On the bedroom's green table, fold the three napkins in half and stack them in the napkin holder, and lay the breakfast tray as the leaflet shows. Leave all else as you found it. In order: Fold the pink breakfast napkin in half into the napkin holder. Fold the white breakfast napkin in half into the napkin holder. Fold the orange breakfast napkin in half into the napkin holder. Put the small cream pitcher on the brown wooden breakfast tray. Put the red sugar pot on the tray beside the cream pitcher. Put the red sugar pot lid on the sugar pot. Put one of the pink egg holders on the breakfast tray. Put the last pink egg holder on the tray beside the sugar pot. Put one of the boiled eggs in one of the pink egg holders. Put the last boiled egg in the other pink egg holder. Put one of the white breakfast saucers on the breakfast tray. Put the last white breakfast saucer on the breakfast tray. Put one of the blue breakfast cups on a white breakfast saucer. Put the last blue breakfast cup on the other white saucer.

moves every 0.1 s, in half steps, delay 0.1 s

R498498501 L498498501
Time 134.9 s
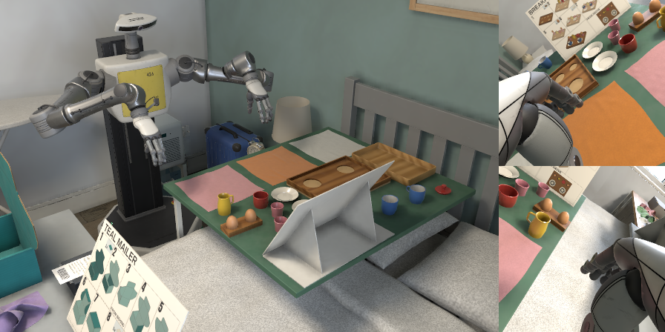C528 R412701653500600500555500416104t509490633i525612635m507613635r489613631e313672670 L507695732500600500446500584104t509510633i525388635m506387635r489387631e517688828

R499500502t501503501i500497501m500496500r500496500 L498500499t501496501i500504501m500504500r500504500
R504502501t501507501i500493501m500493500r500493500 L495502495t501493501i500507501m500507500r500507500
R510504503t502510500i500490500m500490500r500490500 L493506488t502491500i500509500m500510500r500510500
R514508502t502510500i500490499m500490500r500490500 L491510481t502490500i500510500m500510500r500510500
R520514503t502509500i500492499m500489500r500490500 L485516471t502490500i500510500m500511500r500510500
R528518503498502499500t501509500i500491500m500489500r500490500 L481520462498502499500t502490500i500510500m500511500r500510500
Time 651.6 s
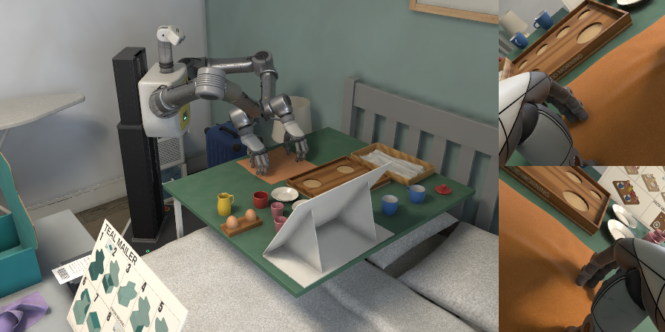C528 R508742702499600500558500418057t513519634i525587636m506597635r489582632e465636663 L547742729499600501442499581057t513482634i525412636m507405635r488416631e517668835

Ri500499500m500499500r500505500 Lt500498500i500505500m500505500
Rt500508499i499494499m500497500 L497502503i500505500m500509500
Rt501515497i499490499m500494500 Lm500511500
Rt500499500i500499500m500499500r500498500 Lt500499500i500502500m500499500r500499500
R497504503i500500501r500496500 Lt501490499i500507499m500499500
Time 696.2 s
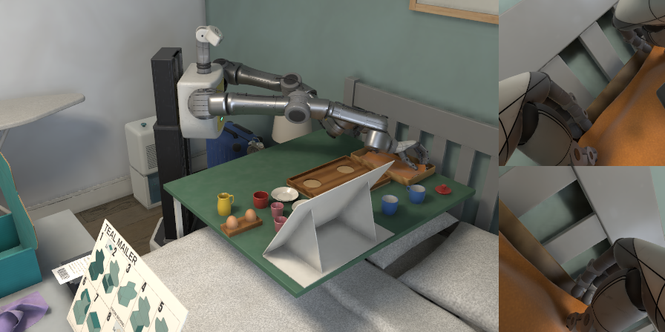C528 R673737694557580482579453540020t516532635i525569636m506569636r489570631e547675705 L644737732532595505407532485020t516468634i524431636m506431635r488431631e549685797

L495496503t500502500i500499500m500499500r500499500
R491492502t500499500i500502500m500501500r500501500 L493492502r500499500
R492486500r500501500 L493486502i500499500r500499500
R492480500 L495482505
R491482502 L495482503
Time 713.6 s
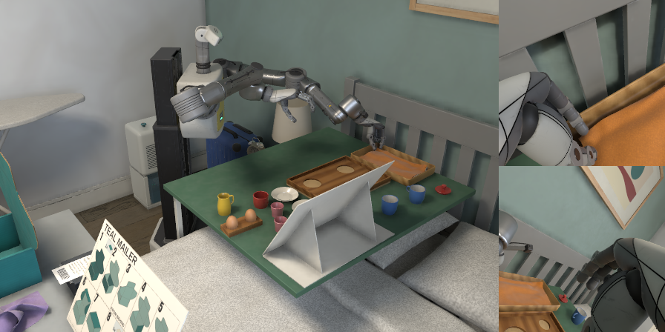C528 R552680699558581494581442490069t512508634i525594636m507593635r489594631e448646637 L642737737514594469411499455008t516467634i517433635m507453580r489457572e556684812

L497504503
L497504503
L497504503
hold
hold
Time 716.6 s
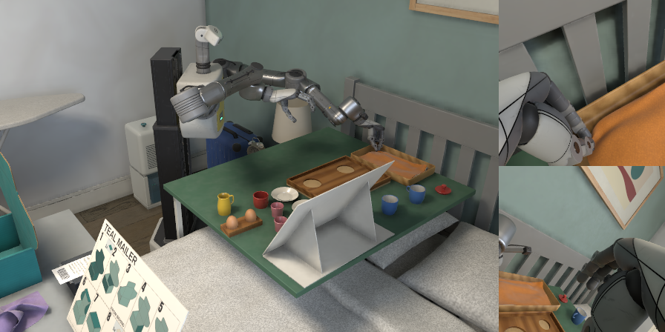C528 R552680699558581494581442490069t512508634i525594636m507593635r489594631e448646637 L642739737515594469411499455000t518455632i518444634m507452568r489453560e556684812

L498494501509496488500t501489496
L497494503510496486500t501489496i502511495
L497494503510496486500t501487495i502513494
L499494504510496486500t501487495
L499496502507496487500t501486495
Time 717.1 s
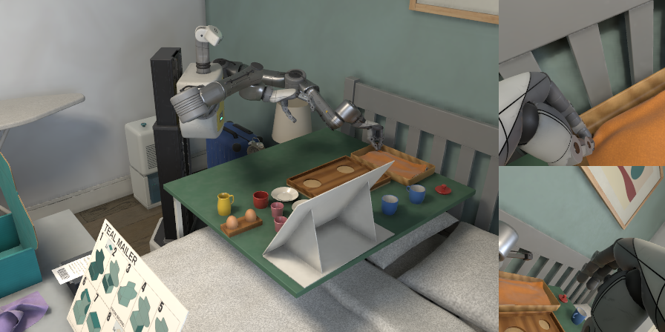C528 R552680699558581494581442490069t512508634i525594636m507593635r489594631e448646637 L643738738527594478413514452000t518456633i518445634m507452568r489453560e555685810

L499496504507496489500t501486495i503513494
L501496504506498491500t501486495i503514494
L501496504506498491500t501486494
L500496506506498493500t499502502i497498502m500501513r500503511
Lt500501502i497499502
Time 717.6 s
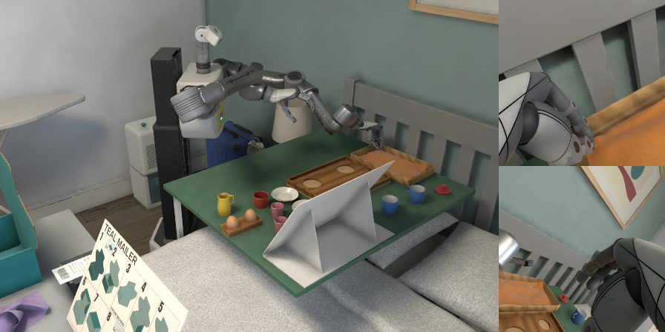C528 R552680699558581494581442490069t512508634i525594636m507593635r489594631e448646637 L644737739535593485416524452000t518456633i520444635m507453571r489455563e554686808

L498498501501500498500t500499501i498502500
Lt501495500i500506498
hold
Lt501494500
L499496504504498493500t501493499i501504499
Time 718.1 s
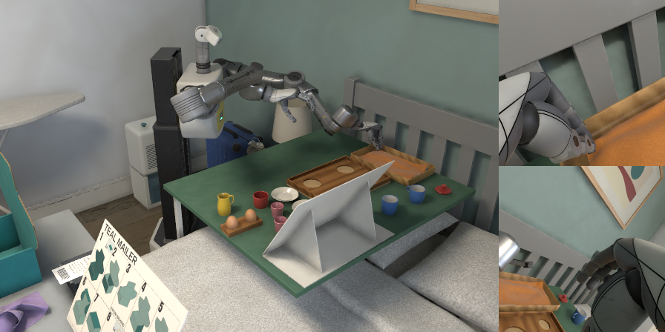C528 R552680699558581494581442490069t512508634i525594636m507593635r489594631e448646637 L644737738536592485416525452000t517456636i518444636m507453580r489456571e554686808

L502494507510496486500
L500496506509498488500
L499496504t501492497i501507498m500500499
Lt502484495i502514495m500500497r500500497
Lt503477491i504522491m500500496
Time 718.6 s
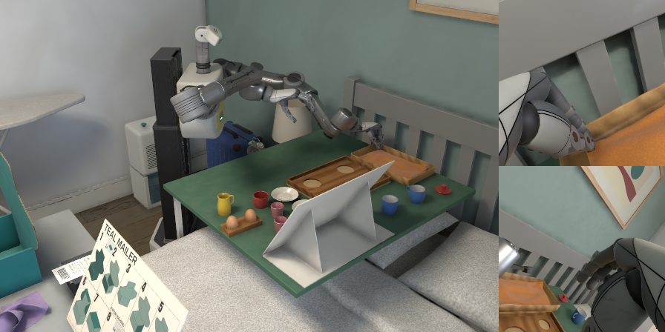C528 R552680699558581494581442490069t512508634i525594636m507593635r489594631e448646637 L645737739542590491419533452000t518454635i518442636m507453579r489456571e553687806

Lt503476490i504523490r500500497
Lt503477491m500500497r500500497
Lt502477491m500500497r500500497
Lt502477491m500500497r500500497
Lt503477491m500500497r500499497
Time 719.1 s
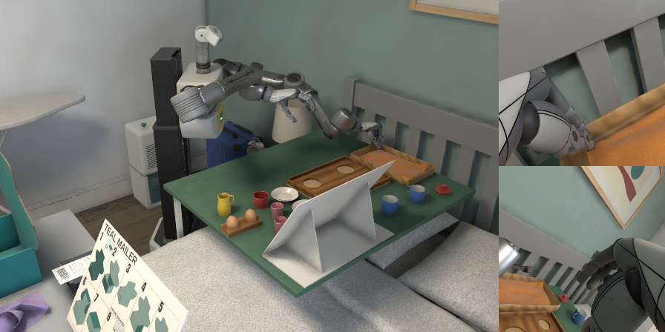C528 R552680699558581494581442490069t512508634i525594636m507593635r489594631e448646637 L645737739542590491419533452000t518453635i518443636m507453574r489456565e553687806

Lt503477491m500500497r500499497
Lt503477491m500500497r500499497
Lt503477491m500500497r500499497
Lt503477491m500499497
Lt503477491r500499499
Lt503477491
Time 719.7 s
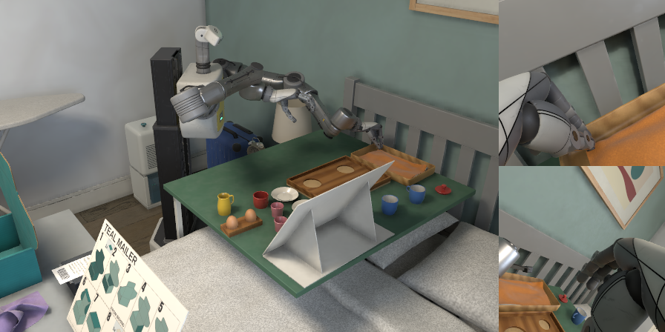C528 R552680699558581494581442490069t512508634i525594636m507593635r489594631e448646637 L645737739542590491419533452000t518453635i518443636m507452568r489454560e553687806

Lt503477491
Lt503477491
Lt503477491
Lt503477491
Lt503477491
Lt503477491
L497494503t503477491
L495486503t503477491
L496480501t503477491
L496478499t503477491
L494478500t503477491
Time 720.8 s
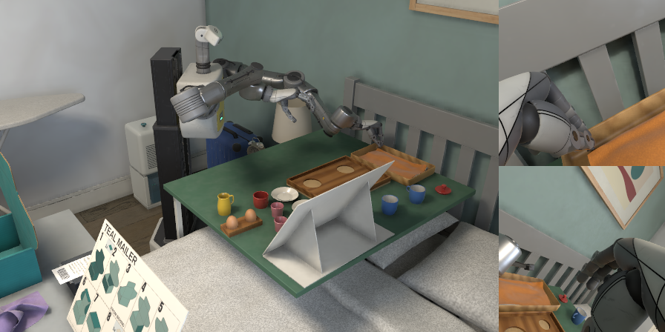C528 R552680699558581494581442490069t512508634i525594636m507593635r489594631e448646637 L644733739542590491419533452000t518453635i518443636m507452568r489454560e553685807

L494478500t503477491
L486472507501502502500t502483493i503516493m500500501r500500501
L469464517503508505500t499506499i500495500m500501505r500502505
L458456524505514505500t496526500i499474501m500501509r500503507e521454563
L456454528504516507500t495533499i499470500m500501509r500501506e517450560
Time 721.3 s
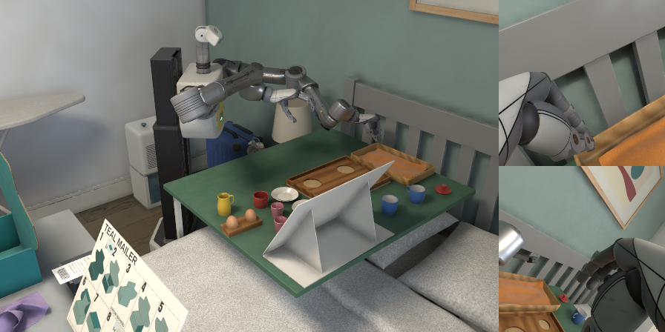C528 R552680699558581494581442490069t512508634i525594636m507593635r489594631e448646637 L639726741540591490416532457000t517460635i517436636m507453573r489456565e557677815

L454454527506516508500t496528499i499474499r500501506e512454557
L455456523506516508500i499489499m499500504e508458550
L455456523506514510500t499505499
L454454525506514510500t500501500m500500501
L446454531506516508500
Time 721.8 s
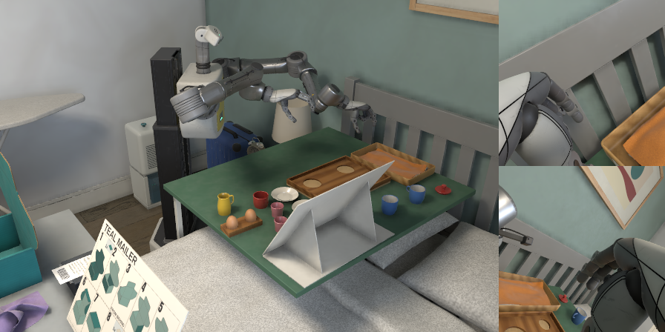C528 R552680699558581494581442490069t512508634i525594636m507593635r489594631e448646637 L627714747532594490409528471040t512488634i516410636m506453580r489457571e559666831

L434452540509520504500t500499500i500501499
L424452546512522503500e494452571
L420452545512522503500e489448567
L420452545512522503500e485452564
L420452545512522503500e482454561
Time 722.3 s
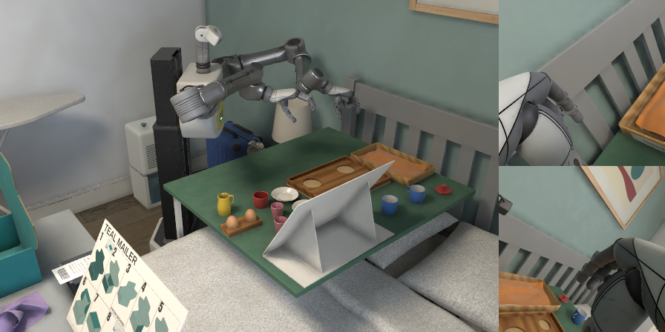C528 R552680699558581494581442490069t512508634i525594636m507593635r489594631e448646637 L607702758529595493405529492039t512487634i516411635m507453580r489457571e557653849

L439464536509516504500e486468546
L470482519
hold
hold
hold
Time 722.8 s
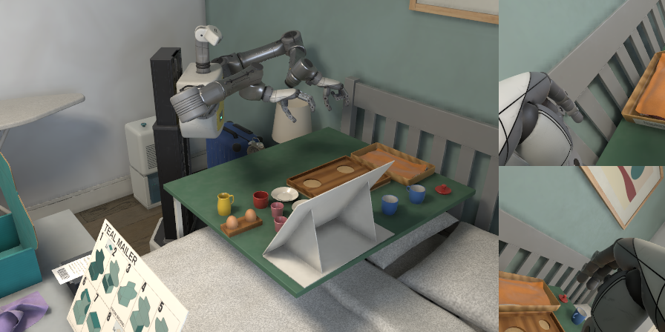C528 R552680699558581494581442490069t512508634i525594636m507593635r489594631e448646637 L600698763527596494404527500039t512487634i516411635m507453580r489457571e555649855

hold
hold
B500500496
B500500490
B500500483
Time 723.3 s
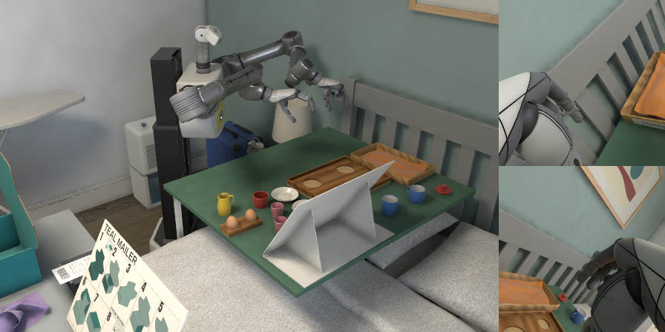C528 R551680698558581493581442489069t512508634i525594636m507593635r489594631e446646637 L599698761527596494404527501039t512487634i516411635m507453580r489457571e556649854

B500500476
B500500469
B500500463
B500500457
B500500451
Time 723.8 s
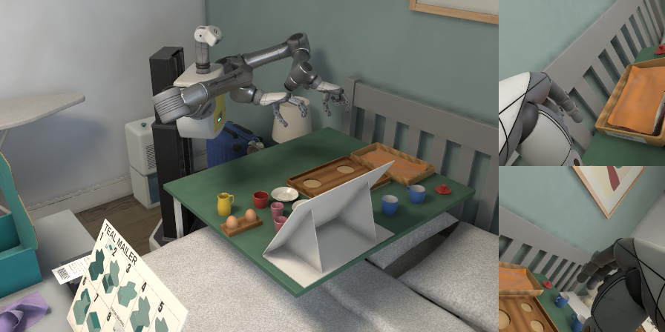C528 R539680684556581486579442479069t512508634i525594636m507593635r489594631e427646637 L595698741526596491405527513039t512487634i516411635m507453580r489457571e563649839

B500500445
B500500440
B500500436
B500500431
B500500427
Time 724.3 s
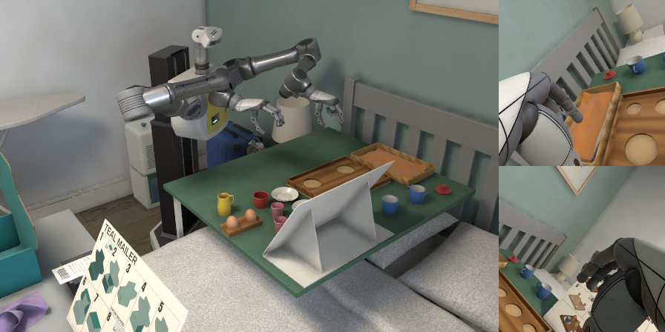C528 R513680663552581473572442462069t512508634i525594636m507593635r489594631e393646643 L580698706523596485410527534039t512487634i516411635m507453580r489457571e571649808

B500500424
B500500421
B500500418
B500500417
B500500415
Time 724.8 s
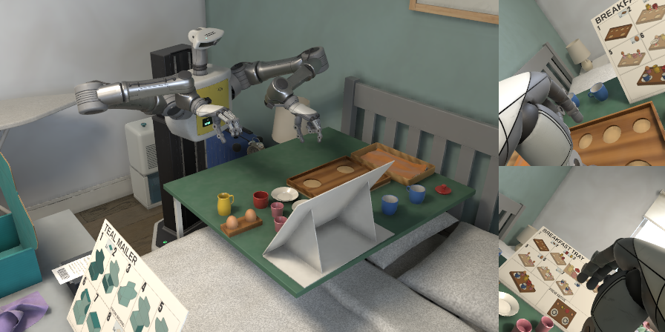C528 R473680646542581459557442442069t512508634i525594636m507593635r489594631e353646662 L550698667518596479424527559039t512487634i516411635m507453580r489457571e572649767

B500500415
B500500414
B500500415
B500500415
B500500417
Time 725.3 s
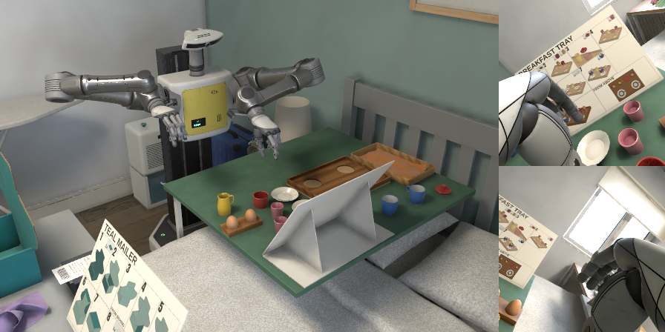C528 R427680641527581448536442427069t512508634i525594636m507593635r489594631e318646694 L507698637510596475446527580039t512487634i516411635m507453580r489457571e559649726

B500500419
B500500422
B500500425
B500500429
B500500433
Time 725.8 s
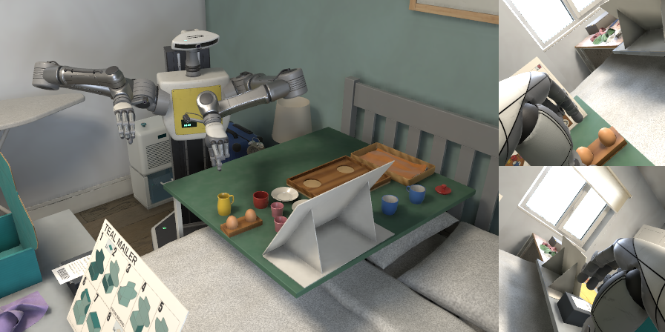C528 R386680650511581443514442420069t512508634i525594636m507593635r489594631e296646732 L461698623503596473471527592039t512487634i516411635m507453580r489457571e536649693

B500500437
B500500442
B500500448
B500500453
B500500460
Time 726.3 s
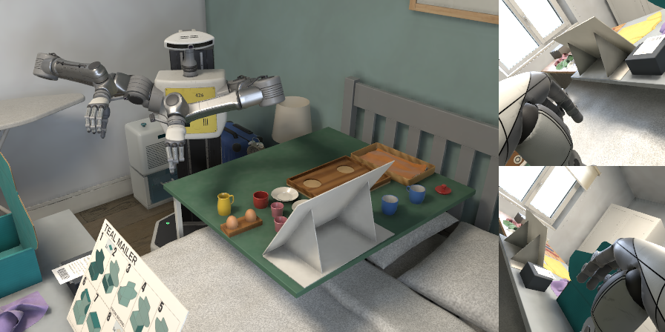C528 R359680663499581442497442419069t512508634i525594636m507593635r489594631e288646762 L426698622497596473491527596039t512487634i516411635m507453580r489457571e515649674

B500500466
B500500472
B500500479
B500500486
B500500493
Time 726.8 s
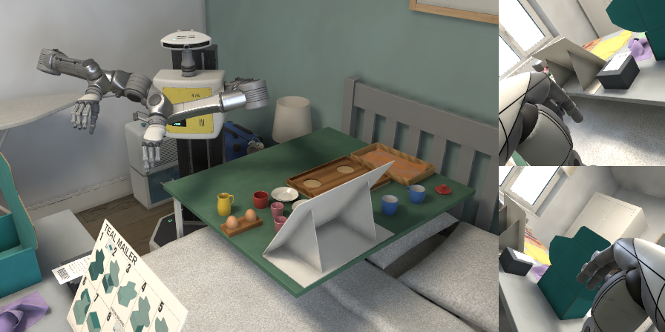C528 R347680671493581442489442419069t512508634i525594636m507593635r489594631e286646776 L411698623494596473500527596039t512487634i516411635m507453580r489457571e504649668

hold
hold
hold
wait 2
Lt499503501i501496502m499500506
Lt498510501i504490502m499497524
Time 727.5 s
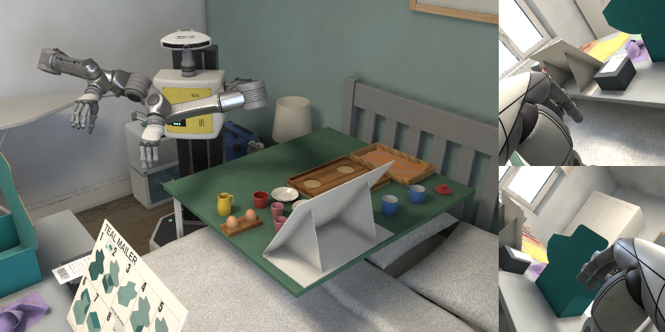C528 R347680672493581442489442419069t512508634i525594636m507593635r489594631e286646777 L410698623494596473501527596040t512488634i516410636m507453582r489457571e503649667

Lt497517501i507482501m499473546
Lt497518499i506484499m500448545
Lt498512498i506488498m501440527
Lm502465507
Li502497499m501482500
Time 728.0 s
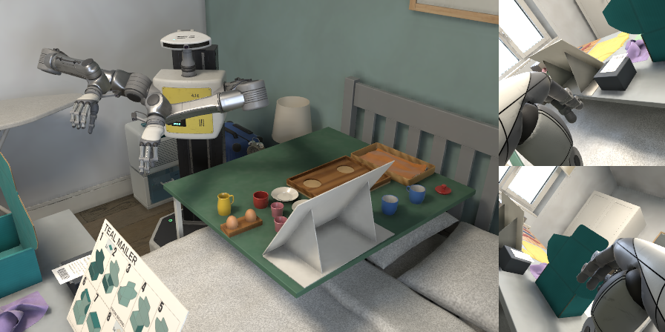C528 R347680672493581442489442419069t512508634i525594636m507593635r489594631e286646777 L410698623494596473501527596101t509509633i525390636m506393636r489457571e503649667

hold
Lt500498500i500500499m500504500
L506498502500502500500t501494501i500503500m500510500
L510498501500506500500t501491500i500506499m500512500
L518498501502514499500t502490500i500506499m500511500
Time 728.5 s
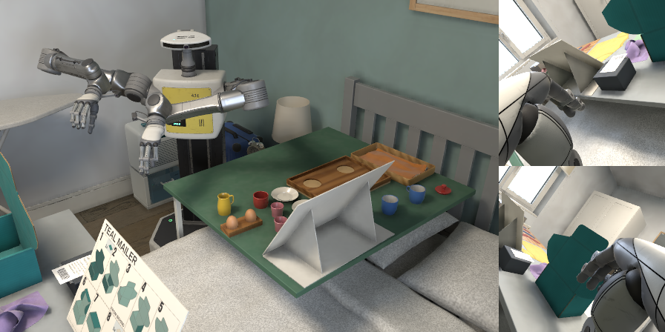C528 R347680672493581442489442419069t512508634i525594636m507593635r489594631e286646777 L411698623494596473503527596091t510503634i525395637m507398635r489457571e505649667

L524498502503520497500t502490500m500505500
L532498502503526497500t501495500i500505499m500505500
L537498501503530497500t501495500m500504500
L539496500505532497500t501496500i500504500
L539498500505534497500t500499500i500501500m500501500
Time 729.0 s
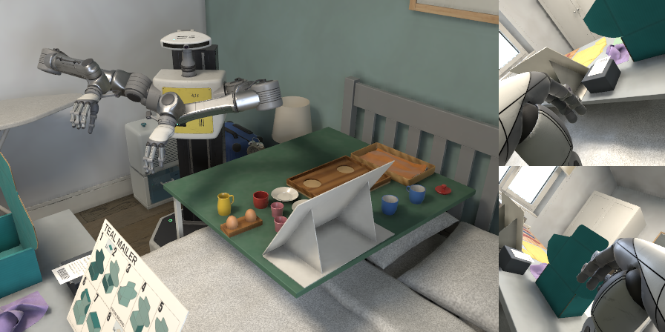C528 R347680672493581442489442419069t512508634i525594636m507593635r489594631e286646777 L419698623492597478527524593071t512493634i525403635m507407635r489457571e519650670

L539498500505534497500t500494500i500504500m500503500e560502522
L540498498505532497500t500499500i500502500m500501500e555496525
L539498500505532495500t500497500m500501500
L539498500505532495500t500501500i500501500m500499500
L539500500503534497500t500501500
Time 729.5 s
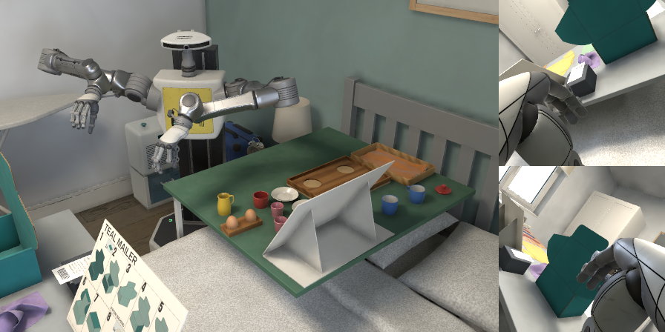C528 R347680672493581442489442419069t512508634i525594636m507593635r489594631e286646777 L428698623490598485555518582066t512490634i525406635m507408635r489457571e534650677

L540502498503534497500
L542502499505532497500
L539502500505532497500
L539502502503532497500
L539504500501532496500
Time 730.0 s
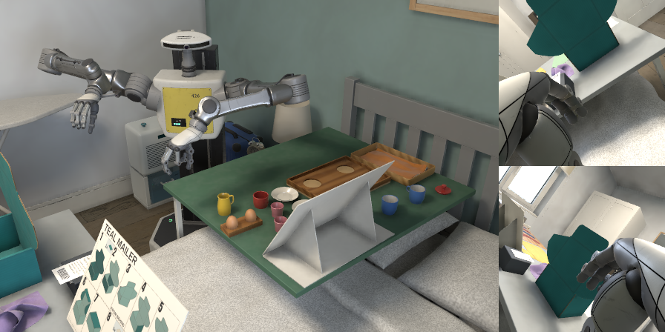C528 R347680672493581442489442419069t512508634i525594636m507593635r489594631e286646777 L439699623490599491578514561067t512490634i525407635m507408635r489457571e543649683

L539506500502534494500
L539506500503534495500e511500507
L539506500503534497500
L539506500501532496500
L539508500502532494500
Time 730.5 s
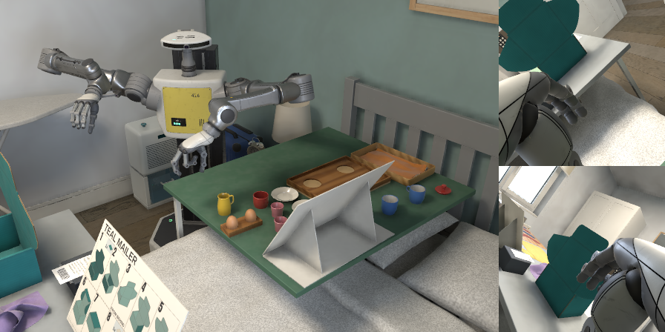C528 R347680672493581442489442419069t512508634i525594636m507593635r489594631e286646777 L449701623491599495593510535067t512490634i525407635m507408635r489457571e548651685

L539508502503534495500
L539510502503534495500
L539512500502534494500
L539518500502534494500
L541524500501534496500
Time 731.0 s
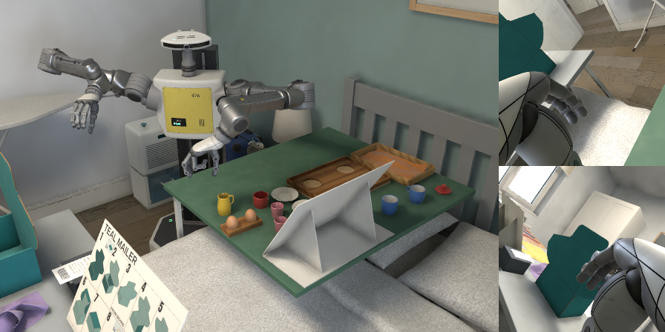C528 R347680672493581442489442419069t512508634i525594636m507593635r489594631e286646777 L459704623494600499600506504067t512490634i525407635m507408635r489457571e548657684

L543532501502534494500e491522487
L543538501502532494500
L541538500500532494500
L541538500500532494500
L537532501499528496500
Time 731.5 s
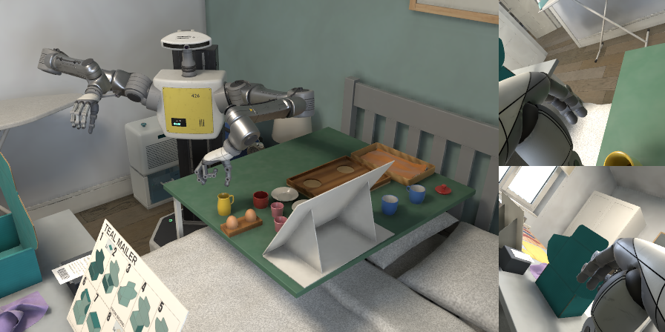C528 R347680672493581442489442419069t512508634i525594636m507593635r489594631e286646777 L470714623498600500597502474067t512490634i525407635m507408635r489457571e548664681

L529526501501522496500
L518516503501514496500
L510510503501508498500
L506504502
hold
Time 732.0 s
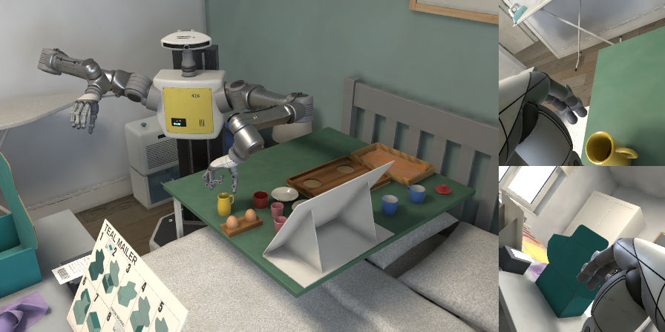C528 R347680672493581442489442419069t512508634i525594636m507593635r489594631e286646777 L475719623499600500593501462067t512490634i525407635m507408635r489457571e547667680

hold
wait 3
L498500501
hold
hold
L501498502
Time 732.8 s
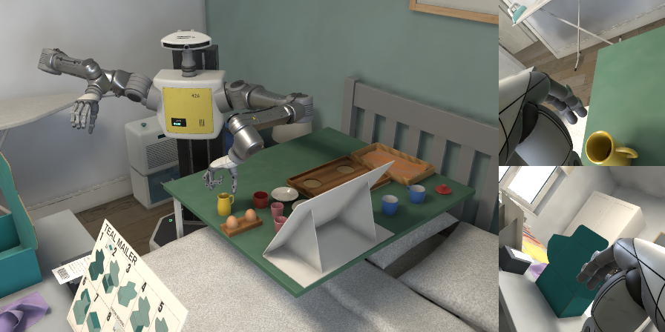C528 R347680671493581442489442419069t512508634i525594636m507593635r489594631e286646777 L475719622500600500593500462067t512490634i525407635m507408635r489457571e547667680

L501500502
L501504502498500499500
L501510502
L503514505
L503520505e499504498
L501524504
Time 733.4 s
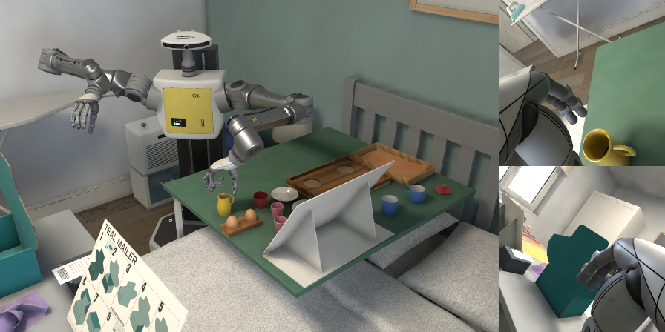C528 R347680672493581442489442419069t512508634i525594636m507593635r489594631e286646777 L475722623500600500593500462067t512490634i525407635m507408635r489457571e547668680

L501526502
L501528502
L501524502
L501516502
L501510502
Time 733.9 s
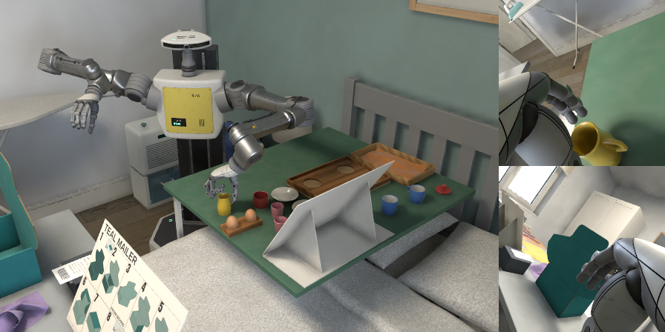C528 R347680671493581442489442419069t512508634i525594636m507593635r489594631e286646777 L475729623500600500593500462067t512490634i525407635m507408635r489457571e548671680

L501506502
hold
L499500502
Lt500498500i500502500m500502500
Lt501495500i500505500m500505500
L501498502
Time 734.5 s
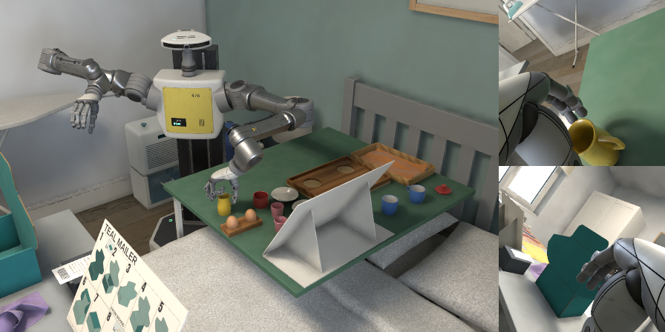C528 R347680672493581442489442419069t512508634i525594636m507593635r489594631e286646777 L475730623500600500593500462065t512490634i525408635m507409635r489457571e548672680

Lt501495500i500505500m500505500
Lt501496500i500505500m500505500
Lt501496500i500505500m500505500
Lt501496500i500505500m500505500
Lt501496500i500505500m500505500
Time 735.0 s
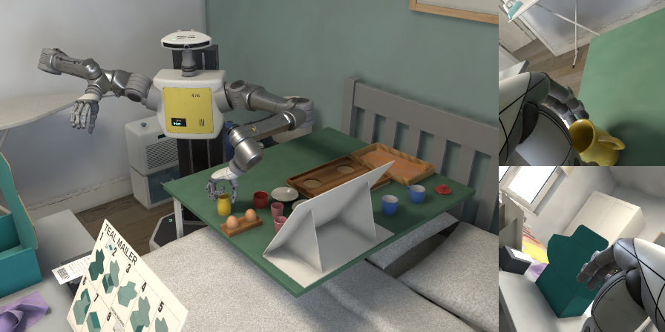C528 R347680672493581442489442419069t512508634i525594636m507593635r489594631e286646777 L475730623500600500593500462049t513482634i525416635m507417635r489457571e548672680

Lt501496500i500505500m500505500
Li500505500m500505500
Lt501497500i500505500m500505500
Lt501497500i500505500m500502500
Lt500501500i501500500
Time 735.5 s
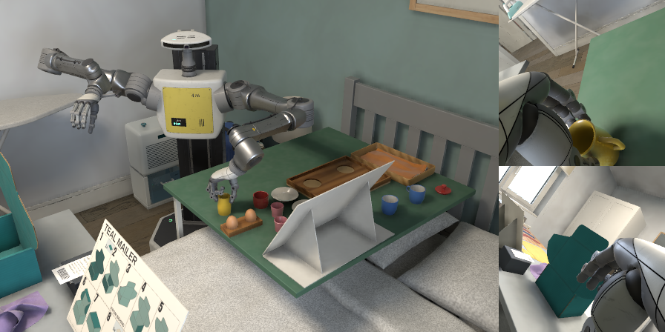C528 R347680672493581442489442419069t512508634i525594636m507593635r489594631e286646777 L475730623500600500593500462038t514478634i525424635m507424635r489457571e548672680

Lt500496499i500501499m500502499
Lt500491499i500503499m500504499r500499497
Lt501488498i499505499m500505498r500500497
Lt500490498r500500497
Lt500490498i499507499m500507498r500500497
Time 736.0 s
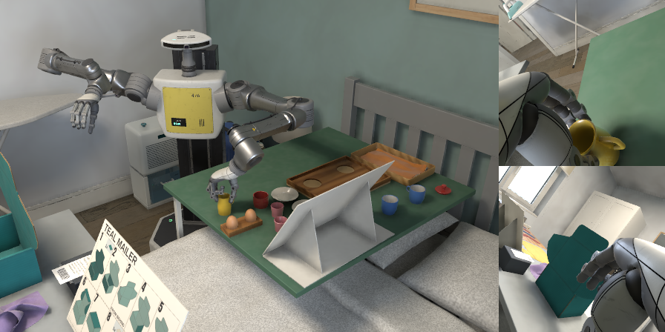C528 R347680672493581442489442419069t512508634i525594636m507593635r489594631e286646777 L475730623500600500593500462035t514476634i525424635m507424635r489457568e548672680

Lt500490499r500500497
Lt500490499m500506499r500500497
Lt501489498i500505499r500499497
Lt501489498r500499497
Lt501489498r500499497
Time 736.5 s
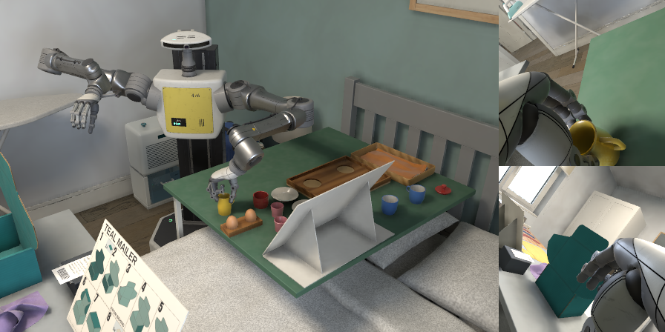C528 R347680672493581442489442419069t512508634i525594636m507593635r489594631e286646777 L475730623500600500593500462035t514476634i526425635m507425635r489456563e548672680

Lt501489498r500499498
L501494502t501489498
L501486502t501489498r500498499
L499472502t501489498
L501460502
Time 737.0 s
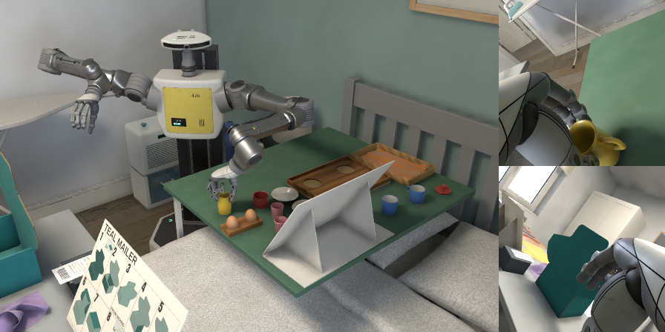C528 R347680671493581442489442419069t512508634i525594636m507593635r489594631e286646777 L475728623500600500593500462035t514476634i526425635m507425635r489453560e548671680

L511448505500494500500
L523444508500486500500e518468519
L536456514500476500500e533470531
L545470516500468500500e545476543
L551476518500466500500
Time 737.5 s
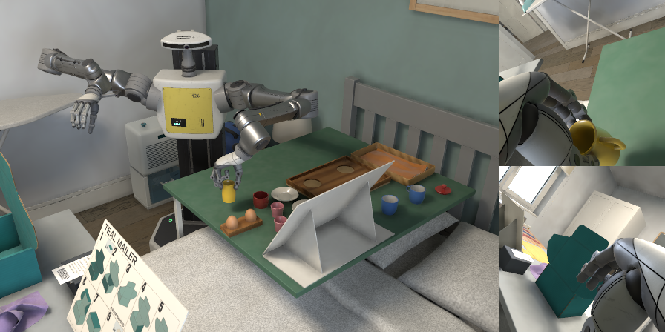C528 R347680672493581442489442419069t512508634i525594636m507593635r489594631e286646777 L482716625500600499598500478035t514476634i526425635m507425635r489453560e555663688

L551478520500466500500
L551478520500466500500
L551480518500464500500
L549480517500466500500
L549480517500466500500
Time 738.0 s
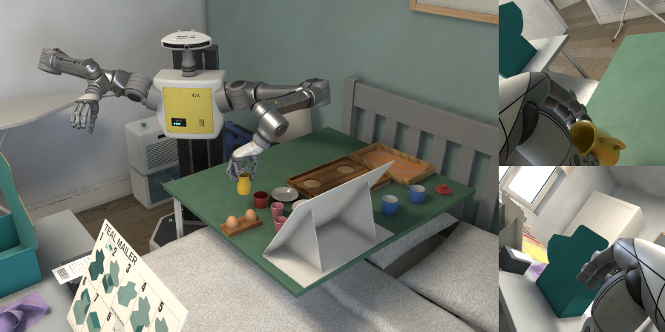C528 R347680672493581442489442419069t512508634i525594636m507593635r489594631e286646777 L495711630501600500599499510035t514476634i526425635m507425635r489453560e567659703

L551484518500466500500
L551488520500466500500
L551492520500466500500
L549496517500466500500
L549498517500466500500
